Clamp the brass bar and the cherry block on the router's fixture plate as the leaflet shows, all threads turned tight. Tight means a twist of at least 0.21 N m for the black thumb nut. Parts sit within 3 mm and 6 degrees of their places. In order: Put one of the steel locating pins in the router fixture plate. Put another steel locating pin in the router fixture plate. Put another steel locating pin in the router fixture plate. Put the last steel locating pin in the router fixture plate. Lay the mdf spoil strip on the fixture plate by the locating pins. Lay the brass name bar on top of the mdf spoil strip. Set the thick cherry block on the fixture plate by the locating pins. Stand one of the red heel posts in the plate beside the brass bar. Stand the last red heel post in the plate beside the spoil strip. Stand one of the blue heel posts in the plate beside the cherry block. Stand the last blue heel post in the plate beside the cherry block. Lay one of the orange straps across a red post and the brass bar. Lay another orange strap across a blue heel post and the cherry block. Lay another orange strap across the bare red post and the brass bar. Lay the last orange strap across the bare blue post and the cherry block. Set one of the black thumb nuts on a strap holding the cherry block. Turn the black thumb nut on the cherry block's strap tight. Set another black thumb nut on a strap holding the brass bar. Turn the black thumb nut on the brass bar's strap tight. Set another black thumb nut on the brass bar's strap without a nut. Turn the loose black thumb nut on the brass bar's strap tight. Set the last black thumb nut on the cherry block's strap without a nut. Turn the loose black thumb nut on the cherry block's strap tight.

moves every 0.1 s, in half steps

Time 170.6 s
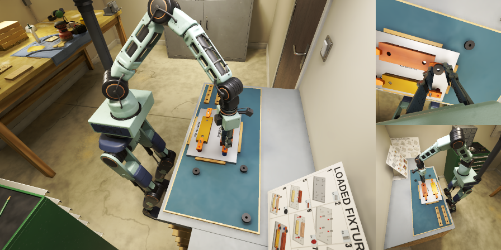C546 R528672391501600501527501404030e476552440

hold
hold
hold
R500500498500496500510
R499500496498486500500
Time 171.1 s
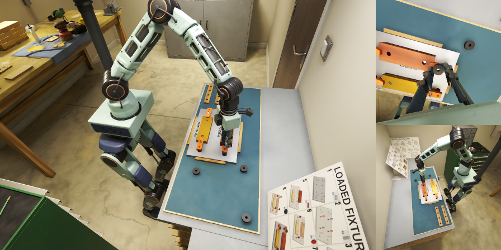C546 R528672391501600501528501404031e476552440

R499500496498450500500
R500500500500410500500
R500500500500394500500
R500500500502390500500
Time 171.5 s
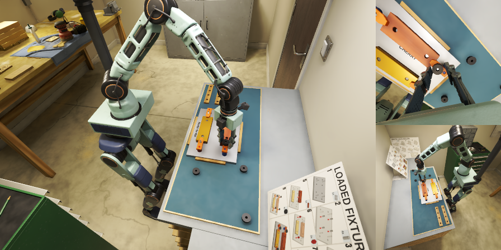C546 R528672391501600500576500435040e473549435

R500500500502390502500
R500500500500390500500
R500500502500390500500
R500500502502392500500
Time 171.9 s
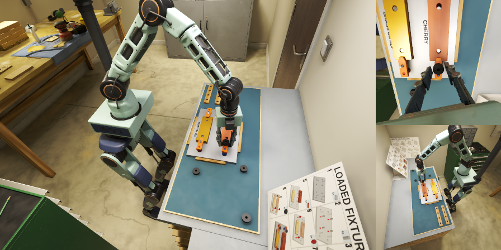C546 R528672391500600500599500513040e471547427

R500500500502392500500
R500500500500390500500
R500500500500390500500
R500500500502390500500
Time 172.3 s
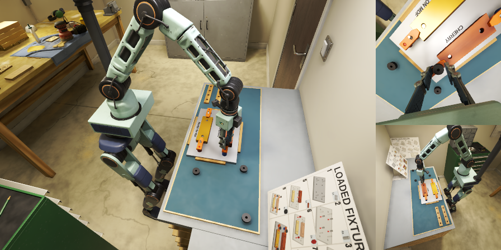C546 R528672391499600500557500582040e469546420

R500500500502390500500
R500500500500388500500
R500500502500392500500e492498479
R500500502502392500500
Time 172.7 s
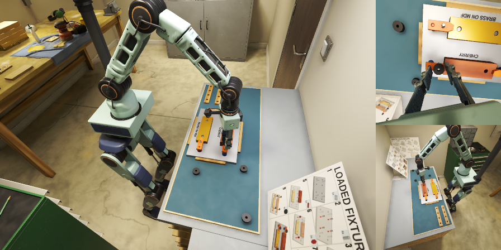C546 R528672391499600500478500598040e467545414

R498500500502388500500
R498500498500390500500
R500500500500390500500
R502500502502398500482
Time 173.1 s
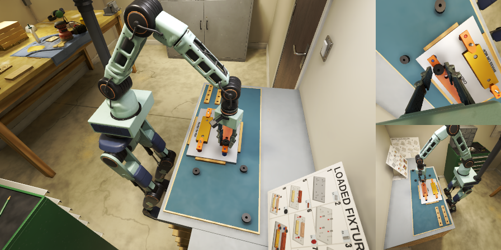C546 R528672391499600499413500549040e464545408

R500500500502438500500
R500500500500490500500
R500500502500548500500
R500500502500594500500
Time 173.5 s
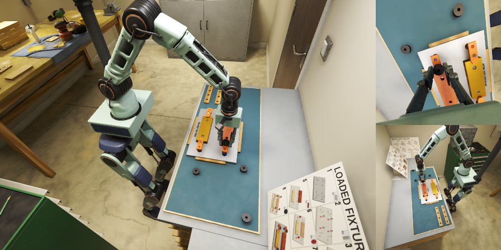C546 R528672391499600499407499537030e464546406

R500500500498614500500
R500500500498618500490
R502500500498614500500
R502500500498614500500
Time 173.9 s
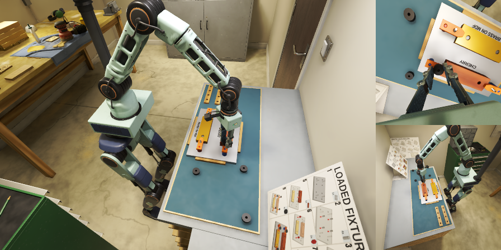C546 R528672391500600500469500595030e466545413

R502500500498614502500
R502500498498618502500
R502500498498614500500
R502500498498610500500
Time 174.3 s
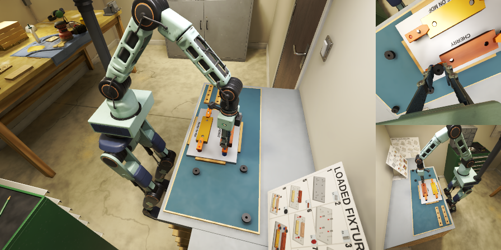C546 R528672391500600501554499584030e468546420

R502500498498588500500
R501500496498568502500
R501500496498560502500
R501500496498556502500
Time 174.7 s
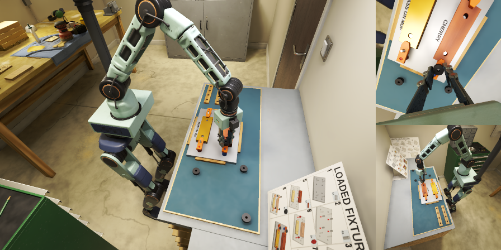C546 R528672391500600502591499541030e470546424

R501500496498554502500
R501500496498556502500
R501500496496556503500e511508528
R501500496498556502500
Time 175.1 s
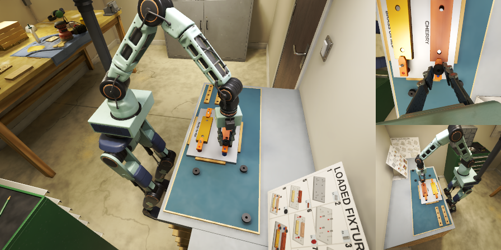C546 R528672391501600501600499501030e471547428

R501500496498542502500
R500500500500500500500
hold
hold
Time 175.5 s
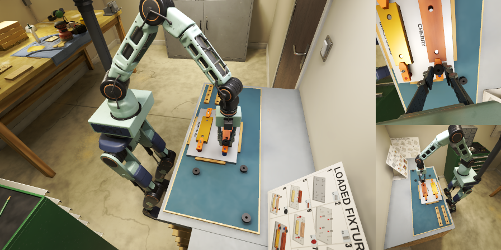C546 R528672392501600501599499489029e472547429

hold
hold
R500500498500500500500
R500500498500510500500
R500500498500520500500
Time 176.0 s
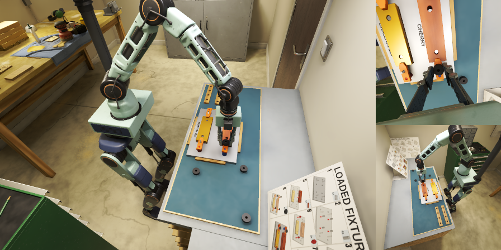C546 R528672392501600501599499486029e472547429

R500500500500516500500
hold
hold
R500500498500504500513
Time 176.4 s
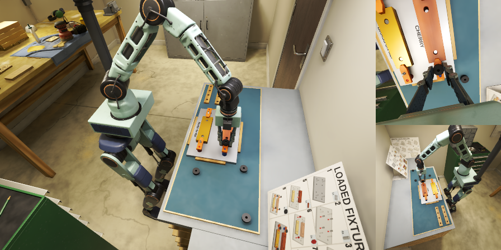C546 R528672392501600501598499482029e472548430

hold
R500500500500502500500
hold
hold
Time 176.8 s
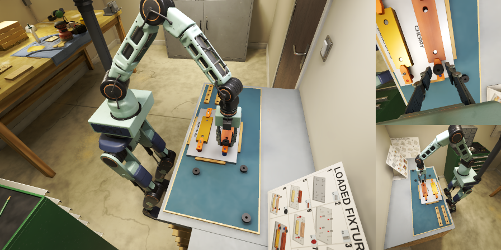C546 R528672391501600501598499480043e472548430

R500500500
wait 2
R500482500
R502462498500494500504
R513452481500466500500
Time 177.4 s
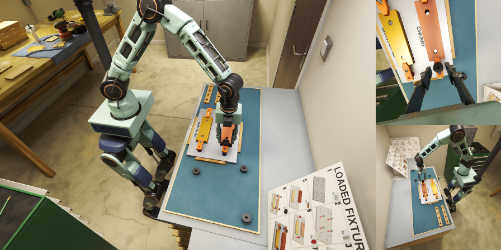C546 R528667391501600501599499485045e470546430

R526452461500436500500
R538466438500416500500
R544486427498412500500
R550506424498410500500
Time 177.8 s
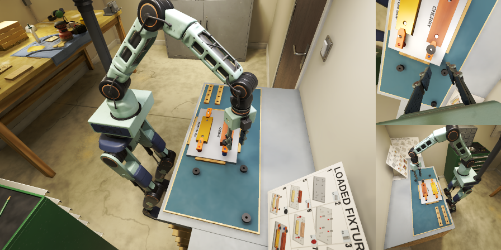C546 R537660377500600500589500546047e472548421

R546524429500410500500
R537548443500412498500
R527566457500416498500
R516568477500444498500
